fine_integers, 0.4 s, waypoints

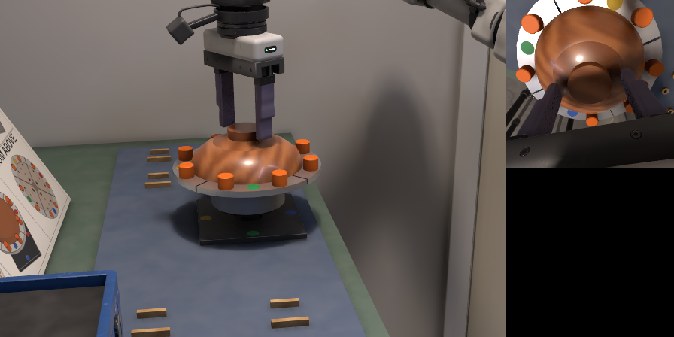R 661 -5 152, 0 0 -100, 66 -75 0, 69. Camera 589 959 446, 6 -94 -35, -100 -6 -3
66067,-545,15176,-29358,-11154,1,6902

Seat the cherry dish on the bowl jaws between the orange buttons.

66060,-411,20715,-29362,-11157,10,8026
